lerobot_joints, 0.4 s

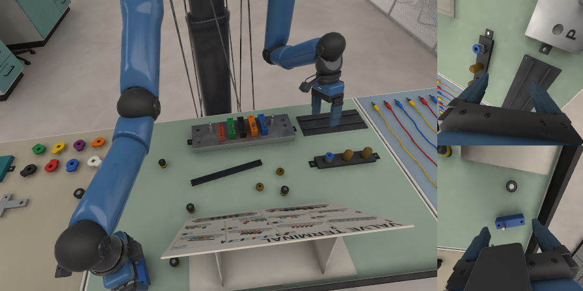R joints 24 49 49 0 -98 -119, 644 -468 74, 0 0 -100, 100 8 0, 92. L joints 0 -7 134 0 -107 85, 426 215 90, 34 0 -94, -94 9 -34, 88. Torso joints 657. Base. Camera 807 -270 659, -58 16 -80, 35 93 -7
{"right_j1.pos": 24.1, "right_j2.pos": 49.0, "right_j3.pos": 48.8, "right_j4.pos": -0.1, "right_j5.pos": -97.8, "right_j6.pos": -119.0, "right_grip.pos": 98, "left_j1.pos": -0.3, "left_j2.pos": -6.7, "left_j3.pos": 134.0, "left_j4.pos": -0.2, "left_j5.pos": -107.2, "left_j6.pos": 85.2, "left_grip.pos": 94, "t1.pos": 657.1, "forward.pos": 0.0, "left.pos": 0.0, "turn_left.pos": 0.0}

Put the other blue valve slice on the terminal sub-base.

{"right_j1.pos": 24.4, "right_j2.pos": 49.0, "right_j3.pos": 48.1, "right_j4.pos": -0.1, "right_j5.pos": -97.0, "right_j6.pos": -119.3, "right_grip.pos": 98, "left_j1.pos": -0.3, "left_j2.pos": -6.8, "left_j3.pos": 134.0, "left_j4.pos": -0.3, "left_j5.pos": -107.1, "left_j6.pos": 85.2, "left_grip.pos": 94, "t1.pos": 657.1, "forward.pos": 0.1, "left.pos": -0.1, "turn_left.pos": 0.0}
